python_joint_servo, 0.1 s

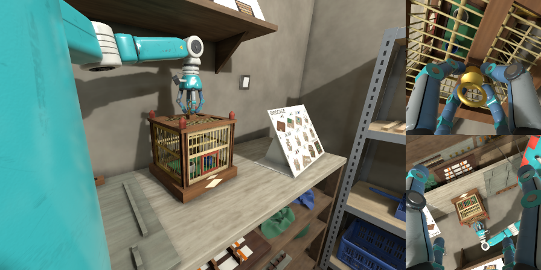R joints 62 63 -20 109 124 -97 -49, 368 -203 435, -15 62 -77, -39 68 62, 126, tips 0 -73 123, 72 0 123, 0 72 123, -72 0 123. L joints 50 83 -37 70 -94 99 160, 446 610 276, -1 3 -100, -95 31 1, 30, tips 0 21 123, 22 0 124, 0 -22 124, -22 0 123. Torso joints 514. Base. Head 55 16. Camera 130 77 355, 55 79 -28, 82 -57 0
right.servo_j([1.073, 1.094, -0.351, 1.900, 2.165, -1.687, -0.847])
right.gripper.move(0.126)
right.move_thumb(0.000, -0.073, 0.123)
right.move_index(0.072, 0.000, 0.123)
right.move_middle(0.000, 0.072, 0.123)
right.move_ring(-0.072, 0.000, 0.123)
left.servo_j([0.869, 1.447, -0.651, 1.226, -1.639, 1.730, 2.798])
left.gripper.move(0.030)
left.move_thumb(0.000, 0.021, 0.123)
left.move_index(0.022, 0.000, 0.124)
left.move_middle(0.000, -0.022, 0.124)
left.move_ring(-0.022, 0.000, 0.123)
torso.move(0.514)
base.move(0.000, 0.000, 0.000)
head.move(0.960, 0.281)

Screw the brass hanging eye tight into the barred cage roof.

left.servo_j([0.869, 1.447, -0.651, 1.227, -1.639, 1.730, 2.796])
left.gripper.move(0.020)
left.move_thumb(0.000, 0.015, 0.123)
left.move_index(0.016, 0.000, 0.124)
left.move_middle(0.000, -0.016, 0.124)
left.move_ring(-0.017, 0.000, 0.123)
